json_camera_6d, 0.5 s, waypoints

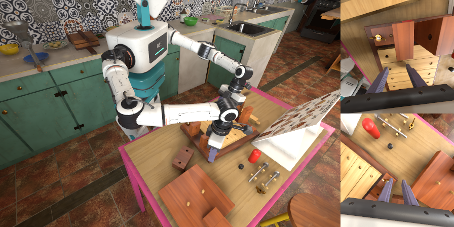R 182 179 692, 1 74 68, -48 60 -64, 32. L 265 20 878, -28 80 53, 50 59 -63, 64. Base. Camera 678, 1 -73 -68
{"right": {"position": [0.182, 0.179, 0.692], "rotation": [0.877, 0.321, -0.358, -0.481, 0.596, -0.643], "gripper": 0.032}, "left": {"position": [0.265, 0.020, 0.878], "rotation": [0.818, -0.090, 0.568, 0.503, 0.591, -0.630], "gripper": 0.064}, "base": [0.000, 0.000, 0.000]}

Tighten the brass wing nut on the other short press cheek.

{"right": {"position": [0.171, 0.165, 0.709], "rotation": [0.988, 0.113, -0.105, -0.154, 0.669, -0.727], "gripper": 0.032}, "left": {"position": [0.265, 0.027, 0.884], "rotation": [0.818, -0.091, 0.568, 0.503, 0.592, -0.629], "gripper": 0.064}, "base": [0.000, 0.000, 0.000]}
